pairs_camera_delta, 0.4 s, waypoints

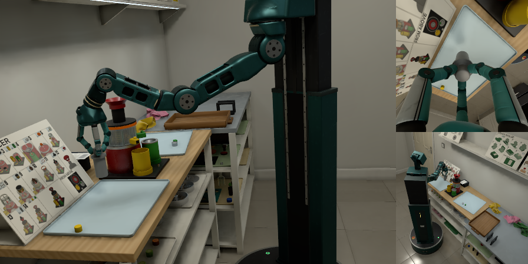R -340 60 1294, 10 96 27, 99 -6 -15, 23, tips 0 -19 152, 18 11 152, -17 10 152. Base. Camera 1320, -9 -96 -26

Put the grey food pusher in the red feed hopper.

position x=+3 y=-145 z=+45 rotation rx=+0.6 ry=+5.8 rz=+1.6 grip=-15 thumb thumb_x=+0 thumb_y=+15 thumb_z=-8 index index_x=-21 index_y=-11 index_z=-12 middle middle_x=+21 middle_y=-12 middle_z=-13
